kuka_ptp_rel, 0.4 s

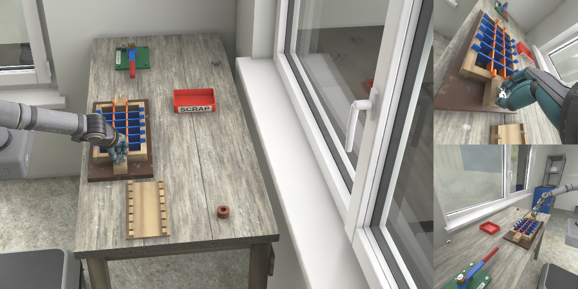R joints 83 63 70 112 -32 38 -65, 448 -70 66, 3 0 -100, 51 86 1, 12, tips 12 26 105, 20 49 105, 5 51 105. Torso joints 531. Base. Camera 545 -1471 1151, 11 79 -60, 99 -14 1

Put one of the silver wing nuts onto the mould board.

PTP_REL {A1 0.81, A2 -6.84, A3 -2.55, A4 6.25, A5 1.24, A6 -11.82, A7 10.92}
GRIP(0.0)
SET_thumb({thumb_x 0.2, thumb_y 4.2, thumb_z -2.0})
SET_index({index_x 0.3, index_y -1.6, index_z -0.5})
SET_middle({middle_x 0.2, middle_y -2.1, middle_z -1.1})
